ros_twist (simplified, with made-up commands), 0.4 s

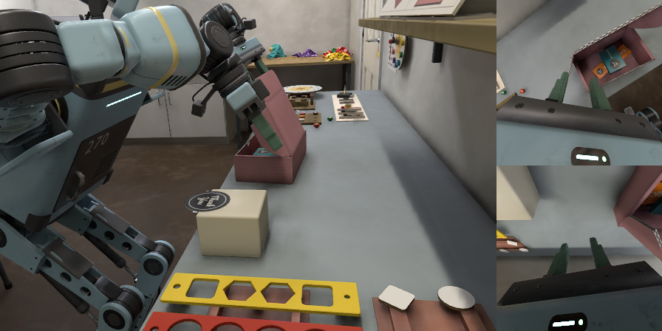R 584 -176 135, 53 3 -85, -22 97 -11, 40. L 513 146 190, 58 -21 -79, -64 -71 -28, 40. Base. Camera 687 -851 349, -21 91 -36, 98 20 -7

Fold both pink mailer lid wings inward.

right_twist: {linear: {x: -0.121, y: 0.077, z: 0.085}, angular: {x: -0.22, y: -0.19, z: 0.59}}
right_gripper: {position: 0.040}
left_twist: {linear: {x: 0.067, y: 0.016, z: 0.001}, angular: {x: 0.05, y: 0.01, z: -0.16}}
left_gripper: {position: 0.040}
cmd_vel: {linear: {x: 0.000, y: 0.000}, angular: {z: 0.000}}
